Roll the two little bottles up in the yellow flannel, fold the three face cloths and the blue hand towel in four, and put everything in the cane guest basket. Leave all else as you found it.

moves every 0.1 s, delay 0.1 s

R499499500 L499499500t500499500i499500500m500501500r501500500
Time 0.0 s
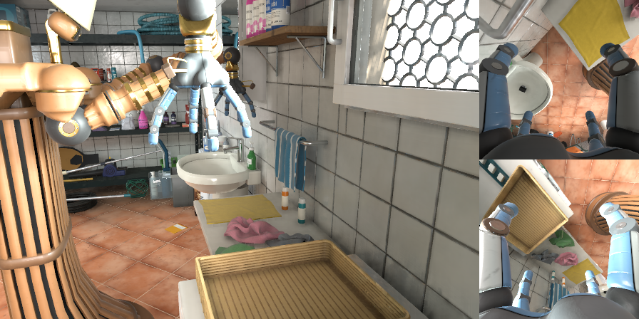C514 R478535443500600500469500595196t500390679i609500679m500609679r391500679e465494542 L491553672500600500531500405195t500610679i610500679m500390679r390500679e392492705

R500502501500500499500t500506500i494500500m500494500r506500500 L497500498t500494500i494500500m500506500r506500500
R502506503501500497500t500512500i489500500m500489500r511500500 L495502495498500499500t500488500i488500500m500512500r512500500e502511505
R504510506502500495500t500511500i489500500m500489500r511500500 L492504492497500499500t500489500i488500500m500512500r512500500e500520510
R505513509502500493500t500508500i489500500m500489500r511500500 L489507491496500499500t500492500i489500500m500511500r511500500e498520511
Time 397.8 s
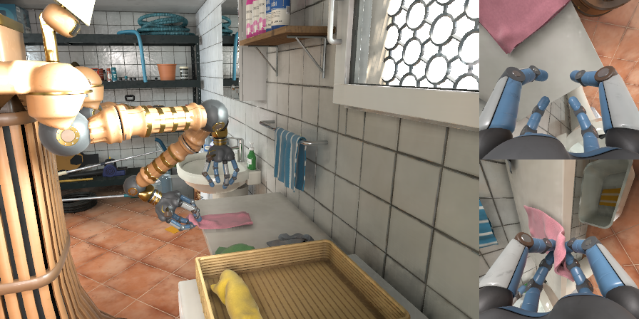C514 R455646569577561521440556558014t500482673i512503671m503515672r487499672e476536536 L478624624501600500408501461068t500543679i544500679m500456679r456500679e395553687

R506476500498499506500
R507475500498500506500r514501492e509464477
R508475501498500507500
R509475502498500507500e513473465
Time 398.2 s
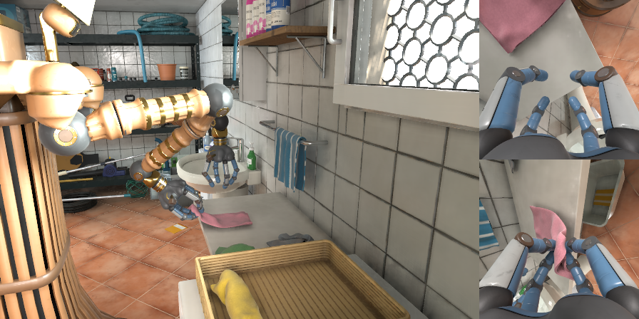C514 R458636569570568519435551556014t500482673i512503671m503515672r487499672e480522527 L478624624501600500408501461068t500543679i544500679m500456679r456500679e395553687

R511475502499500507500t500510495e516484457
R512476502499500507500e513482459
R513476502499500506500i487497492m497485491e510484462
R513477503499500506500r515501491e511492460
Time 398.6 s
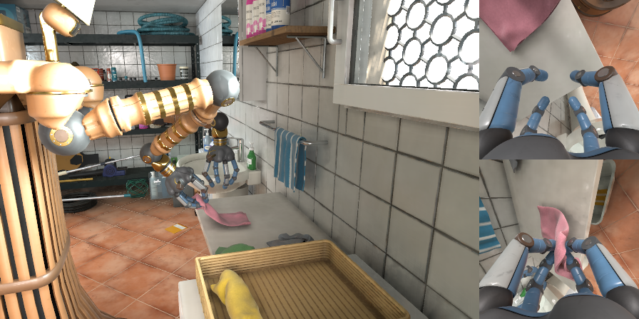C514 R463624571562577517429545555014t500482674i512503672m503515673r487499672e486510507 L478624624501600500408501461068t500543679i544500679m500456679r456500679e395553687

R513480502499500506500e507492466
R511483502499500505500t500510495i486497492e503488475
R508487501499500503500
R505492501500500502500
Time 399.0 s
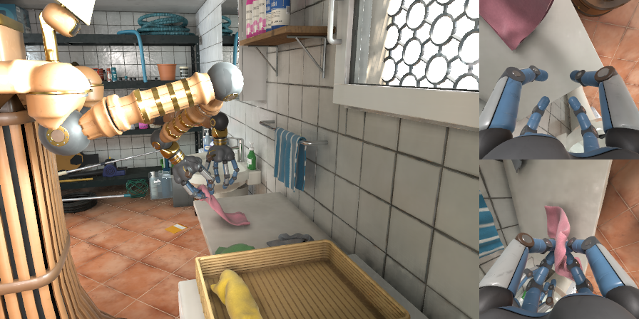C514 R468617572557581515427541554014t500482674i512503672m503516673r487499672e488507497 L478624624501600500408501461068t500543679i544500679m500456679r456500679e395553687

R502496500m497484490r516501491
Rt500511494
Ri485497491
Rm497483490
R500498499
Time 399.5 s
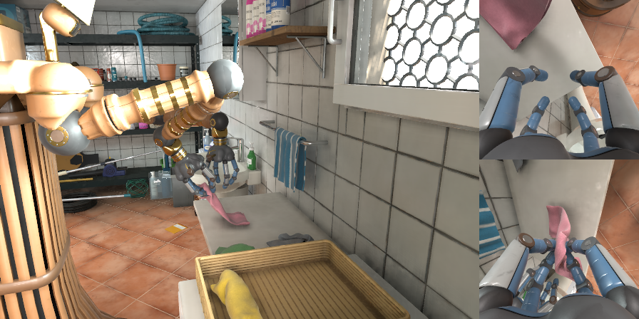C514 R469616573556582515426540554014t500483674i512504673m503516674r487500673e488505495 L478624624501600500408501461068t500543679i544500679m500456679r456500679e395553687

R502492499r517500490e503505491
R505485500e506509483
R510477500e503499481
R513470500m497483489e502496478
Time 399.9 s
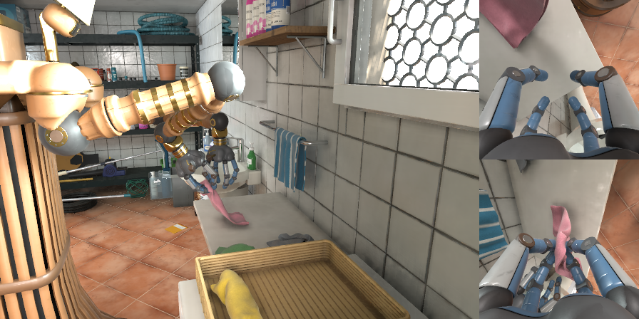C514 R471610573555582515426540554014t500483674i512503673m503515674r487499673e489505489 L478624624501600500408501461068t500543679i544500679m500456679r456500679e395553687

R514465499e503499473
R514463498e501495473
R514464496500500500500e502501474
R513466494e502503475
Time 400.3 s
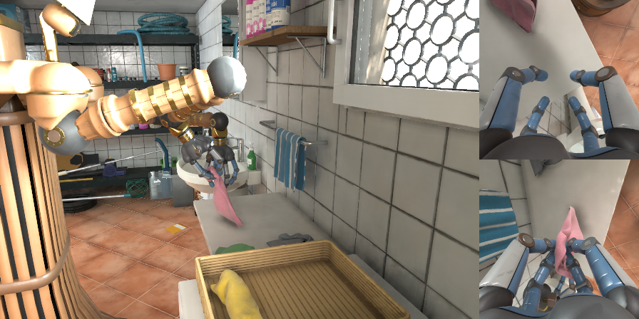C514 R478594572555582515426540554014t500483674i512503673m503515674r487499673e490504477 L478624624501600500408501461068t500543679i544500679m500456679r456500679e395553687

R512470491e498495478
R510471488e500500475
R510471482e501508470
R512473476e498503464
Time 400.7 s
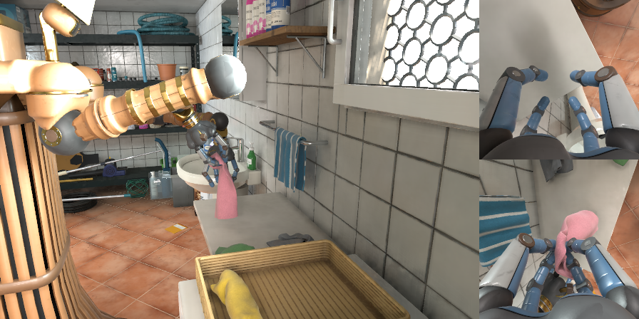C514 R483581567555582515426540554014t500483674i512503673m503515674r487499673e490504465 L478624624501600500408501461068t500543679i544500679m500456679r456500679e394553687

R514475470
R514475467
R513477465
R513480464
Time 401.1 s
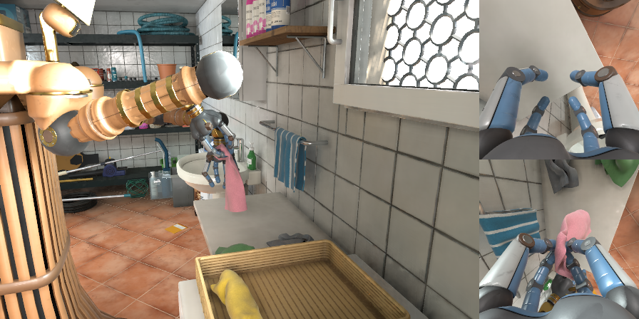C514 R488571556555582516426540554014t500483674i512503673m503515674r487499673e487502451 L478624624501600500408501461068t500543679i544500679m500456679r456500679e394553687

R513483463e484496455
R512485464
R511486465
R510488465
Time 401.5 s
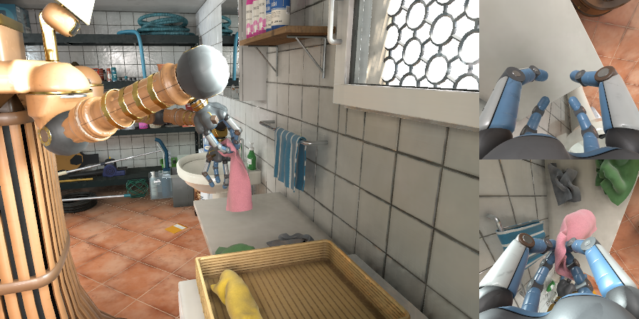C514 R494564540555582516426540554014t500483674i512503673m503515674r487499673e480500430 L478624624501600500408501461068t500543679i544500679m500456679r456500679e394553687

R510489464
R511489464e477504461
R511489463
R510489463499501500500
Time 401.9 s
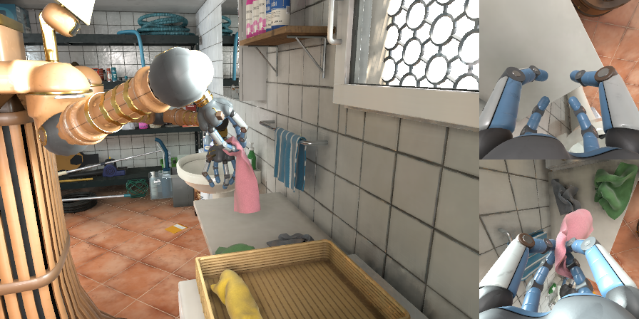C514 R500559522555582516426540554014t500483674i512503673m503515674r487499673e467503407 L478624624501600500408501461068t500543679i544500679m500456679r456500679e395553687

R511491462
R512492462e474511467
R511493462e472510469
R510494463500501500500e473512471
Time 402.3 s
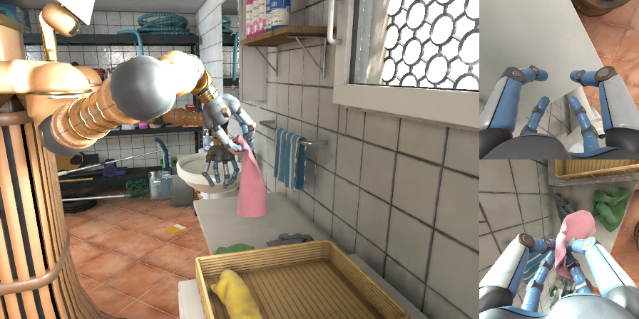C514 R505555505555582515426540554014t500483674i512503673m503515674r487499673e455507392 L478624624501600500408501461068t500543679i544500679m500456679r456500679e395553687

R511495463e474515473
R511497462e473515475
R511499462e473516477
R511499461500501499500e473517479
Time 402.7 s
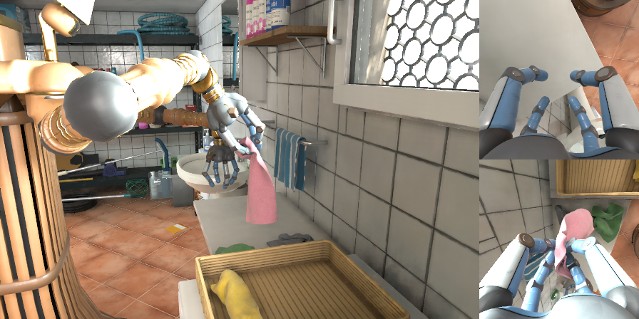C514 R510554491555582515426540554014t500483674i512503673m503515674r487499673e445512383 L478624624501600500408501461068t500543679i544500679m500456679r456500679e395553687

R512499459e472517480
R512499457e472517482
R513500456e473517484
R513501456e474517486
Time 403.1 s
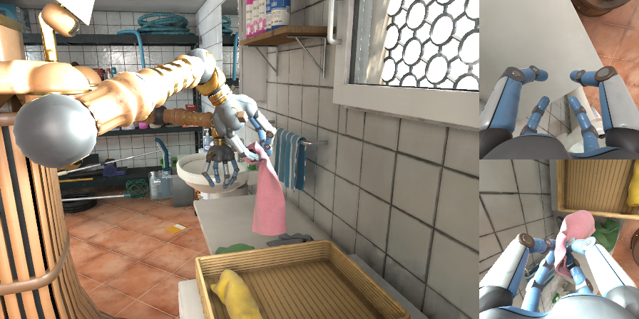C514 R517555469556582515427540555014t500483674i512503673m503515674r487499673e428522371 L478624624501600500408501461068t500543679i544500679m500456679r456500679e395553687

R512501458e477515489
R512501460e480514491
R511501463e483511493
R509502467
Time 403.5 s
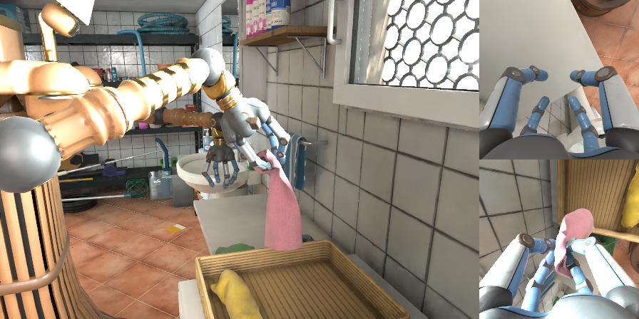C514 R523556451556582515427540555014t500483674i512503673m503515674r487499673e418529366 L478624624501600500408501461068t500543679i544500679m500456679r456500679e395553687

R507503473
R505505479
R503512486
R502518491
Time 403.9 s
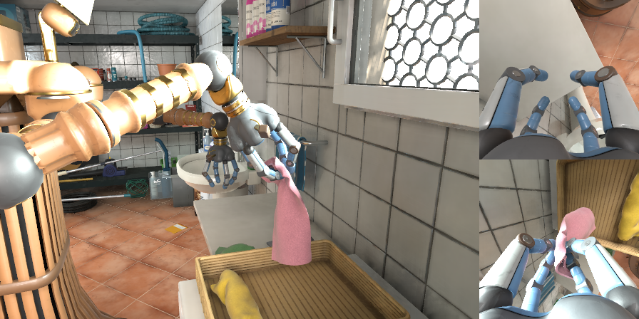C514 R526559441556582515427540555014t500483674i512503673m503515674r487499673e413534364 L478624624501600500408501461068t500543679i544500679m500456679r456500679e395553687

R501518495e499510500
R499514498
R498507500
hold
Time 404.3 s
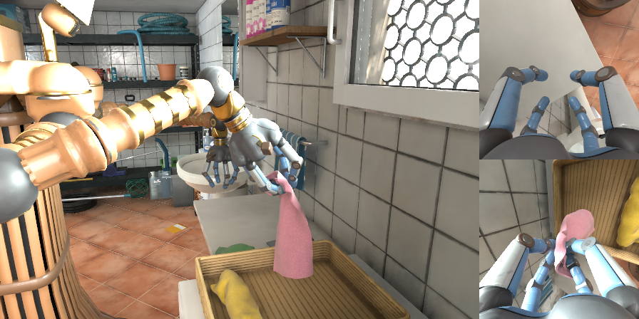C514 R526566440556582514427541555014t500483674i512503673m503515674r487499673e412538364 L478624624501600500408501461068t500543679i544500679m500456679r456500679e395553687

hold
hold
hold
hold
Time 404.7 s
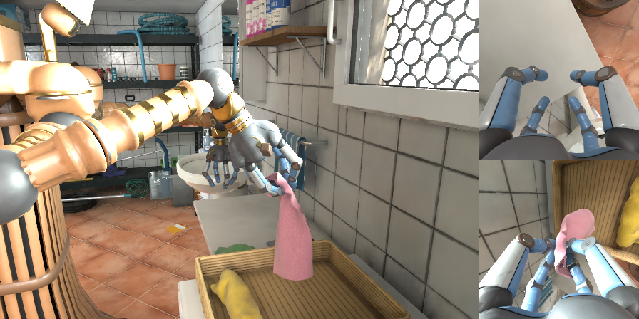C514 R526566440556582514427541555014t500483674i512503673m503515674r487499673e412538364 L478624624501600500408501461068t500543679i544500679m500456679r456500679e395553687

R498498502
R498498503
R498498502t500512494i485496490m497483489
hold
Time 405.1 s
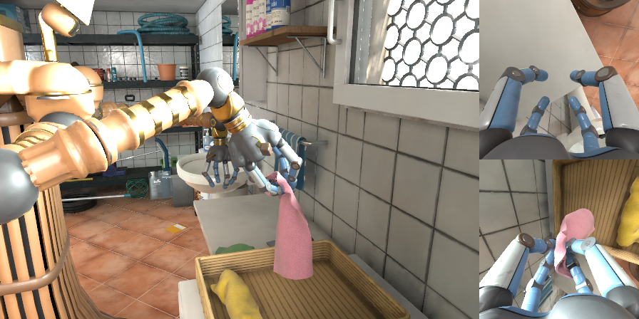C514 R526566440556582514427541555013t500483675i512503673m503515674r487499673e412538364 L478624624501600500408501461068t500543679i544500679m500456679r456500679e395553687

hold
Ri484497490m497482489
hold
hold
Rt500512493r518501489
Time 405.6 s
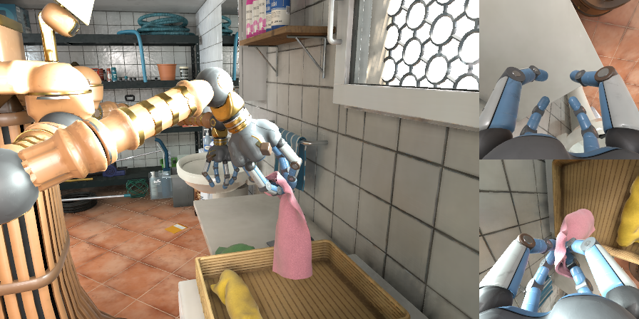C514 R526566440556582514427541555013t500483675i512504673m503515674r487499673e412538364 L478624624501600501408501461068t500543679i544500679m500456679r456500679e395553687

hold
hold
hold
hold
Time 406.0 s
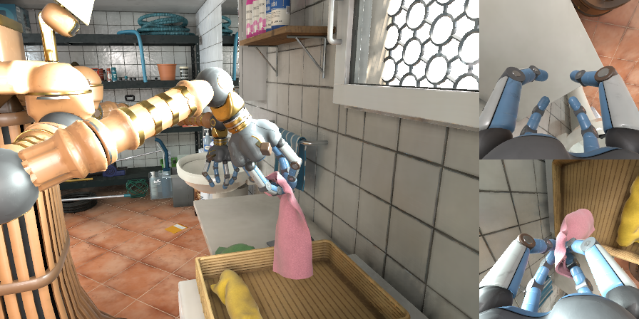C514 R526566440556582514427541555013t500483675i512504673m503515674r487499673e412538364 L478624624501600500408501461068t500543679i544500679m500456679r456500679e395553687

hold
R495499500500502502500
R491499500500505503500
R487500500499508504500
R486502499499510506500
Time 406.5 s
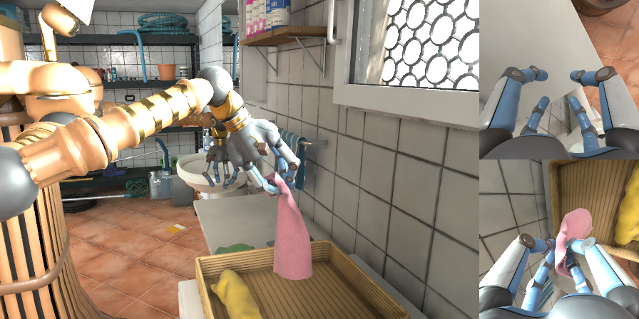C514 R524566440554583511429538559013t500483675i512503673m503515674r487500673e412536364 L478624624501600501408501461068t500543679i544500679m500456679r456500679e395553687

R487504499500512508500
R489505500500513508500
R491506500499514508500r518500489e516481506
R493508501499513508500t500512493e518483507
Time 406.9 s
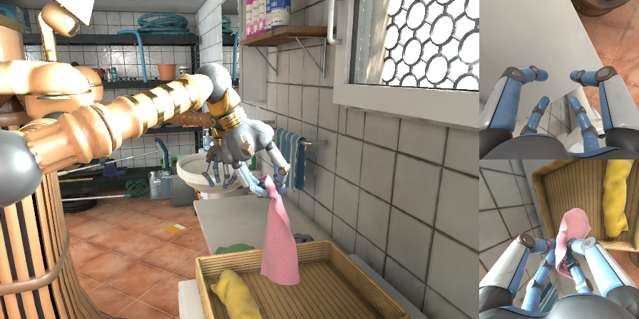C514 R519569439546589502437531571013t500483675i512503673m503515674r487500673e416529366 L478624624501600501408501461068t500543679i544500679m500456679r456500679e395553687

R497510502499511508500e521488508
R500512502500509508500i483497489e521493508
R504514502500505508500m496481488e521498508
R508517503501502508500e521502508
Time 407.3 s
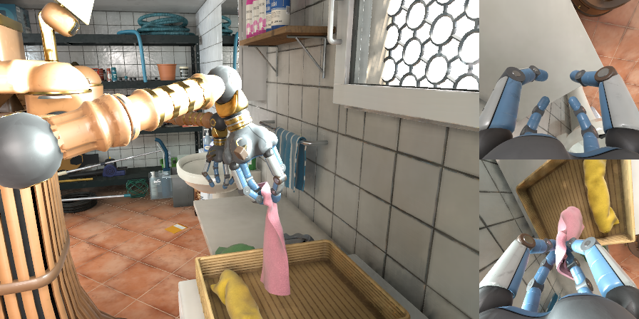C514 R518574439535594495446524581013t500483675i512503674m504515675r487500673e423526368 L478624624501600501408501461068t500543679i544500679m500456679r456500679e395553687

R511518504501501507500
R512515504501500506500
R513512505501498505500
R514510506500498504500
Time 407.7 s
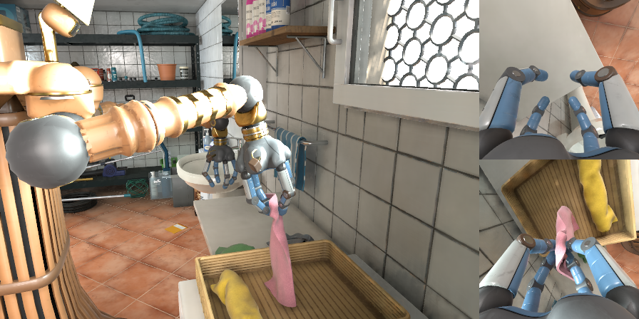C514 R523582440524597497444517581013t500483675i513503674m504515675r487500673e432528372 L478624624501600501408501461068t500543679i544500679m500456679r456500679e395553687

R516509506500498503500
R518508506500497503500
R519507506500497503500
R519507506501497503500e523502514
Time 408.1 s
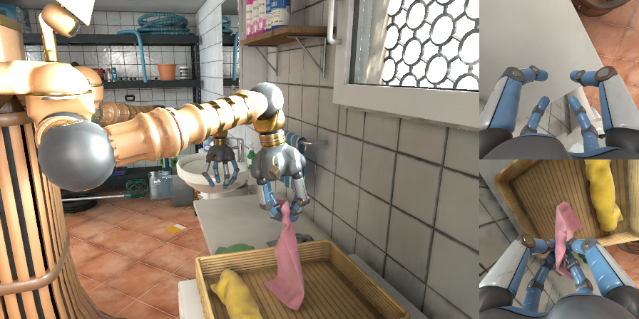C514 R531587443519598498440513579013t500483675i513503674m504515675r487500673e441531377 L478624624501600501408501461068t500543679i544500679m500456679r456500679e395553687

R518507506501497503500e522501514
R518507505500497503500
R517508505500496502500
R517509506500495501500
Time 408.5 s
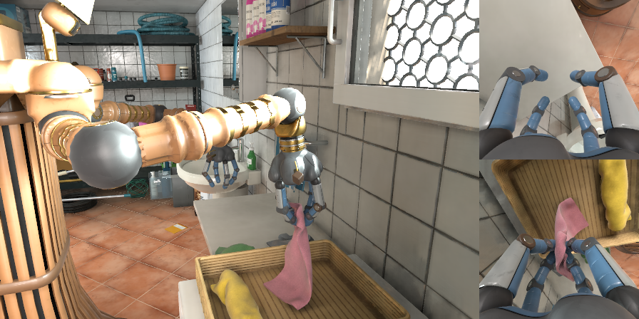C514 R540591445513599500435509576013t500483675i513504674m504516675r487500673e449532382 L478624624501600501408501461068t500543679i544500679m500456679r456500679e395553687

R516509506500494501500
R516509506500494501500
R516509506499494501500
R517508506499493501500e517501515
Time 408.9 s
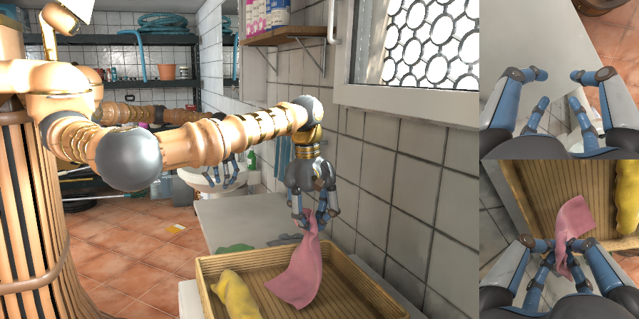C514 R548595447510599501429507570013t500483675i512504674m503516675r487500673e456535387 L478624624501600501408501461068t500543679i544500679m500456679r456500679e395553687

R517508505500493501500
R516508505500494500500
R516509506500493500500
R516509505500493500500
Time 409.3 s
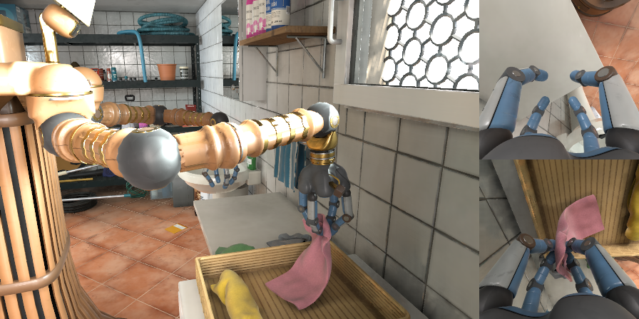C514 R556600450508600502422506562013t500483675i512504674m503516675r487500673e462537393 L478624624501600501408501461068t500543679i544500679m500456679r456500679e395553688

R514508505500494499500
R511506504500495499500
R508504503500496499500
R505502502499497499500
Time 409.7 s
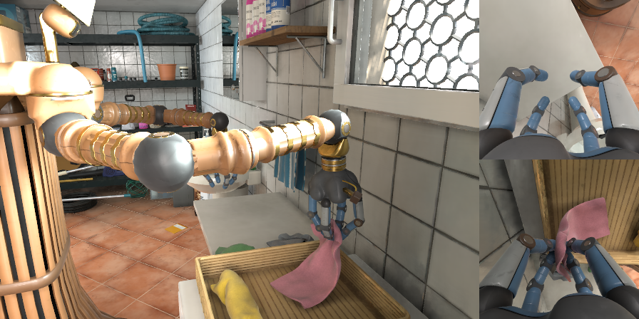C514 R562604451508600503416505554013t500483675i512504674m503516675r487500673e466539397 L478624624501600501408501461068t500543679i544500679m500456679r456500679e395553688

hold
hold
hold
hold
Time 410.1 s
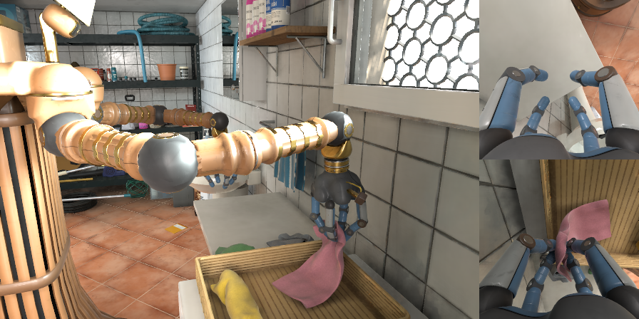C514 R563604452508600502415506553013t500483675i512504674m503516675r487500673e466539397 L478624624501600500408501461068t500543679i544500679m500456679r456500679e395553688

hold
R501499501e503497504
R503499502501501499500
R505499504501502498500
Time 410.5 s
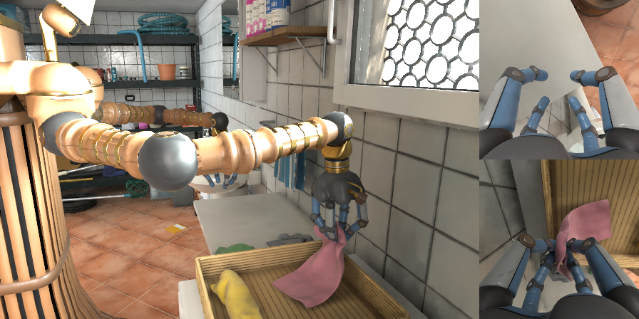C514 R564604452509600503416506554013t500483675i512504674m503516675r487500673e467538398 L478624624501600501408501461068t500543679i544500679m500456679r456500679e395553687

R506499504500502498500
R508498505500501497500
R509498505500502497500
R510499505501502497500
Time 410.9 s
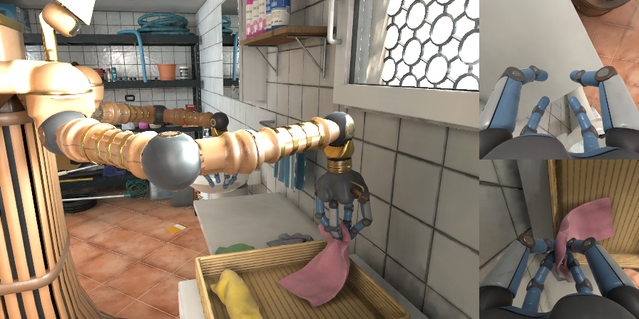C514 R568604454513599503418509556013t500483675i512504674m503516675r487500673e468539399 L478624624501600500408501461068t500543679i544500679m500456679r456500679e395553687

R510498505501502497500
R508498505500502497500
R506498504
R504499503500501498500
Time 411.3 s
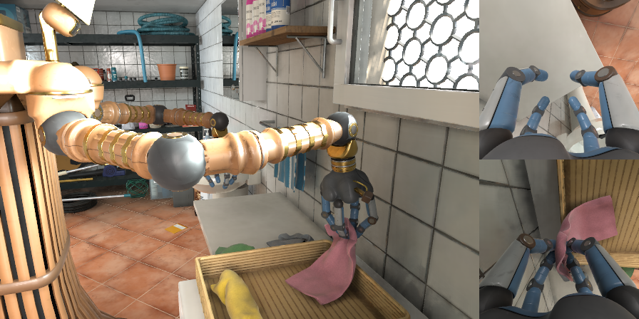C514 R572604456516599503419511558013t500483675i512504674m503515675r487500673e470539401 L478624624501600501408501461068t500543679i544500679m500456679r456500679e395553687

R502499502
hold
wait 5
R499498501
R498496500500501500500
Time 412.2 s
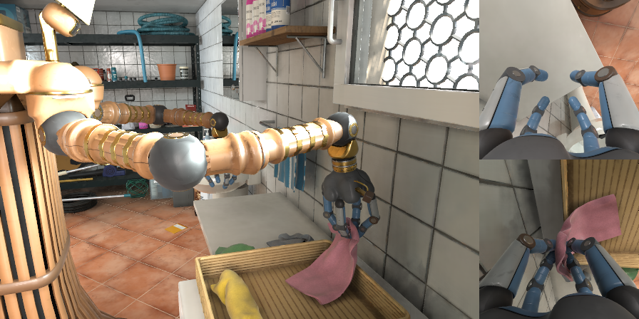C514 R573604456517598503420512559013t500483675i512504674m503515675r487500673e470540402 L478624624501600500408501461068t500543679i544500679m500456679r456500679e394553687

R495492499500503500500
R491487498500505499500e498492497
R488481498500506499500e497489496
R486477497500508499500e496489495
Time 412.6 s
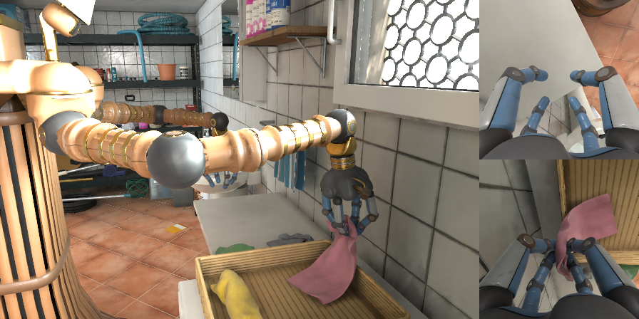C514 R571601455518598502423513563013t500483675i512503674m503515675r487500673e468536399 L478624624501600500408501461068t500543679i544500679m500456679r456500679e394553687

R485475497500509499500e494487494
R484474497500510500500
R484475498500510500500
R486474497500510499500
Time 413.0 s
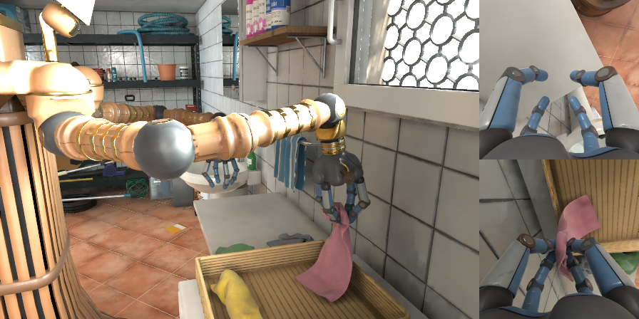C514 R565590454520598499433514573012t500483675i512503673m504515675r487500673e464530395 L478624624501600500408501461068t500543679i544500679m500456679r456500679e394553688

R486475497500510500500
R486475499500511500500e497485499
R487474501500514498500e499483501
R487473503499516498500e500482503
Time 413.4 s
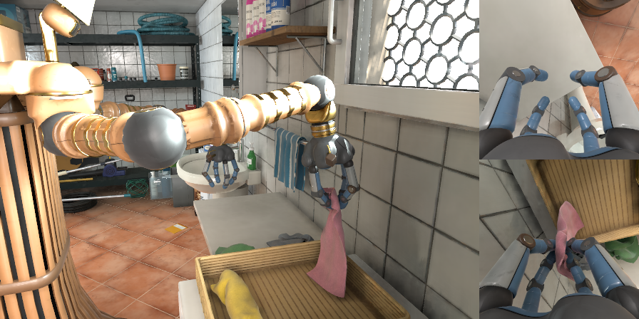C514 R560579452521598496447515584012t500483675i512503674m504515675r487500673e461524393 L478624624501600500408501461068t500543679i544500679m500456679r456500679e395553687

R486473505499517498500t500512493e502481506
R486473508499518498500e503480508
R486473510498518498500i483497489
R486476511498517498500
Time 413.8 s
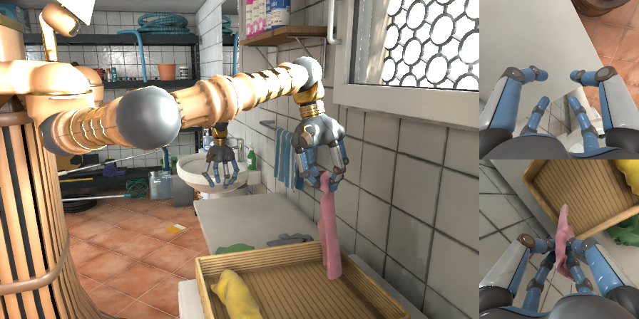C514 R554568454523597488472518594012t500483675i512503674m504515675r487500673e460515395 L478624624501600500408501461068t500543679i544500679m500456679r456500679e395553687

R487481512498517498500
R488486513499518498500
R489491515499518499500
R488495518499517499500e513490518
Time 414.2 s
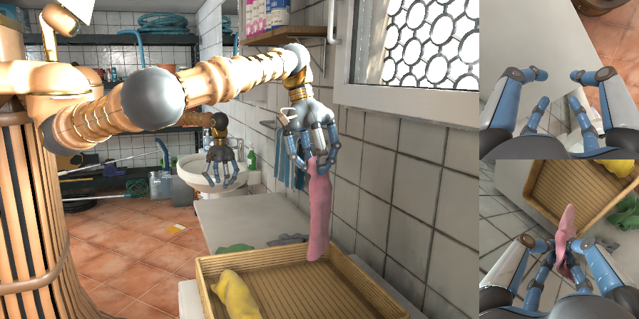C514 R549561459522595480499521598012t500483675i512502674m504515675r487501673e463509399 L478624624501600500408501461068t500543679i544500679m500456679r456500679e395553687

R488498523499517500500e514490520
R486499527500518501500e517494523
R486499530500518501500e518496525
R487499531500517500500e516490527
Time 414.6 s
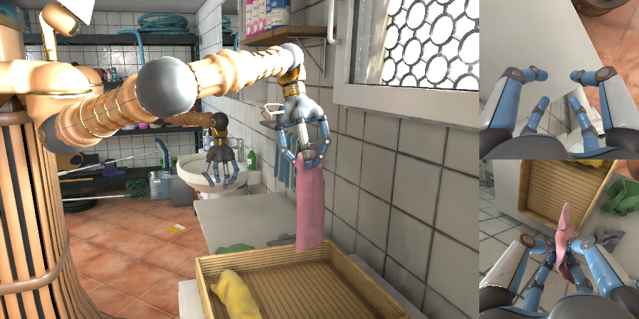C514 R544560468517595475522521595012t500483675i513502674m504514674r487501673e467506405 L478624624501600501408501461068t500543679i544500679m500456679r456500679e395553687

R488499530500518500500e512480529
R488499528501516501500e511483527
R490501525502512501500
R492509522504507501500
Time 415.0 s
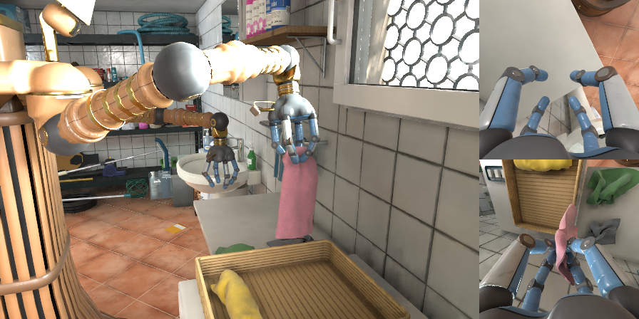C514 R539560481510595471546521586012t500484675i513502674m505514674r487501673e472499416 L478624624501600500408501461068t500543679i544500679m500456679r456500679e395553687

R492519519506503502500
R494524515506501502500m495482488
R496524510506500501500e505518498
R498520502506500501500e501515493
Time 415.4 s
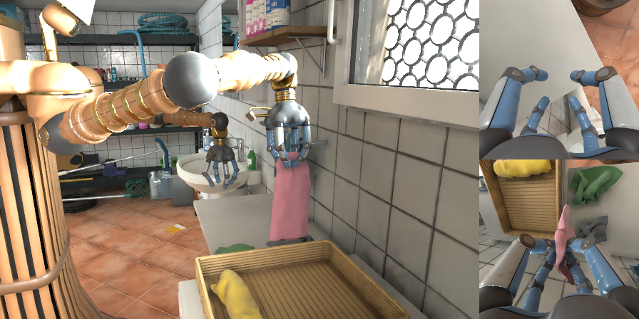C514 R536568490506597477552517584011t500484675i513502674m505514674r488501673e476505418 L478624624501600500408501461068t500543679i544500679m500456679r456500679e395553687

R501514491505500501500
R504510481504500501500
R507509474504500501500i482498488
R509509470505500501500
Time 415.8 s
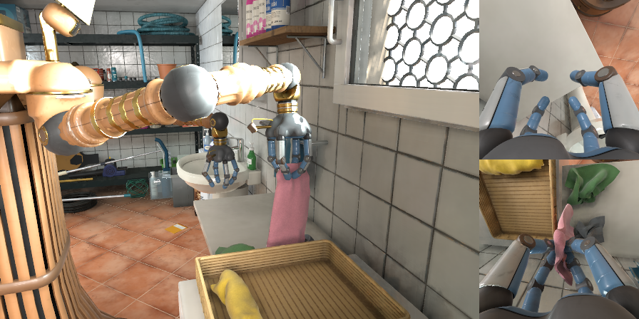C514 R537575487504599483552512585011t500484675i513502674m505514674r488501673e474510413 L478624624501600500408501461068t500543679i544500679m500456679r456500679e394553687

R509509467505500501500e489512480
R509509467504500500500e489510482
R508509470504500500500e491512485
R507510472504500501500e493513488
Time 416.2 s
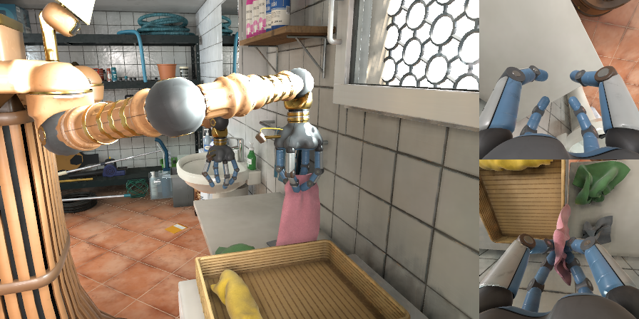C514 R542580472503600491551506586011t500484675i513502674m505515675r488501673e468517402 L478624624501600500408501461068t500543679i544500679m500456679r456500679e394553687

R508511474503500501500
R507512475503500500500
R506513476504500500500
R506513476504500500500
